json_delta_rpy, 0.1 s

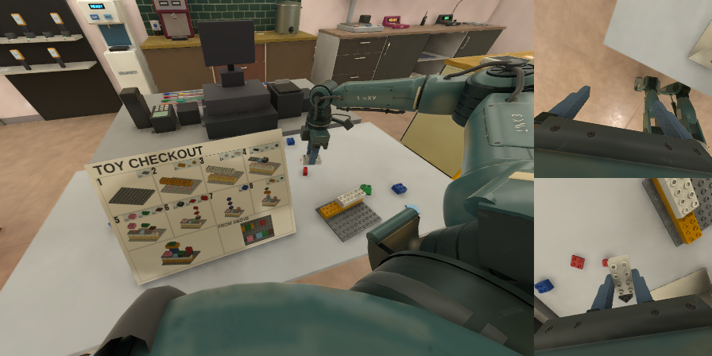R 466 -409 108, 0 0 -100, -90 44 0, 30. L 261 399 247, 0 0 -100, 0 -100 0, 110. Base. Head -29 45. Camera 101 -39 503, 62 -34 -70, -48 -88 0

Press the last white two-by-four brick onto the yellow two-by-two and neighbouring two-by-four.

{"right": {"position": {"x": -3.3, "y": 1.2, "z": -0.5}, "rotation": {"roll": 0.0, "pitch": 0.0, "yaw": 1.0}, "grip": 0.00}}
